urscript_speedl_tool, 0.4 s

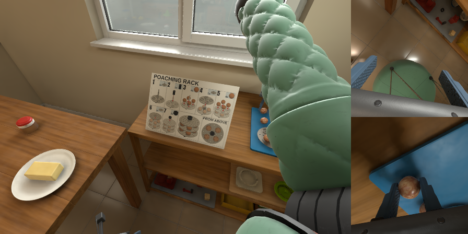R 520 602 711, -16 96 -23, 81 0 -58, 35. L -200 747 130, 12 93 35, 97 -18 14, 110. Base. Camera 1438, 0 68 73, 100 0 0

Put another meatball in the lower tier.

speedl(in_tool([-0.118, 0.029, -0.089, -0.12, 0.00, -0.41]), a=5) # right
rq_move(182) # right
speedl(in_tool([0.001, 0.001, 0.001, 0.00, 0.00, 0.00]), a=5) # left
rq_move(0) # left
set_base([0.000, 0.000, 0.000])
